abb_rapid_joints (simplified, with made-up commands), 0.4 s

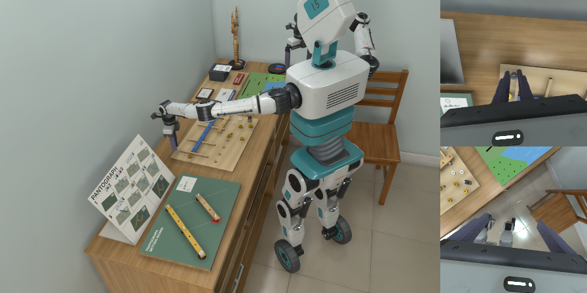R joints 109 37 -89 105 -72 98 -111, 417 -143 331, 0 0 -100, 0 -100 0, 128. L joints 77 62 -99 46 -80 71 38, 476 605 60, 0 0 -100, 82 -58 0, 19. Torso joints 391. Base. Camera -998 996 1344, 69 -31 -66, -47 -88 -8
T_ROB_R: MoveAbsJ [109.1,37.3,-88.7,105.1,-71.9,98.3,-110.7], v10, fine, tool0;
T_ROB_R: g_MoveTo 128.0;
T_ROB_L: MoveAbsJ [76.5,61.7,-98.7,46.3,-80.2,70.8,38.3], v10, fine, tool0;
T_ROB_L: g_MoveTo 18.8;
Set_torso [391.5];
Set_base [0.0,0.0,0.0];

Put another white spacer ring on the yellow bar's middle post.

T_ROB_R: MoveAbsJ [109.1,37.4,-88.7,105.1,-71.9,98.3,-110.7], v10, fine, tool0;
T_ROB_L: MoveAbsJ [80.9,81.6,-97.9,68.4,-85.1,73.9,36.8], v300, fine, tool0;
T_ROB_L: g_MoveTo 11.0;
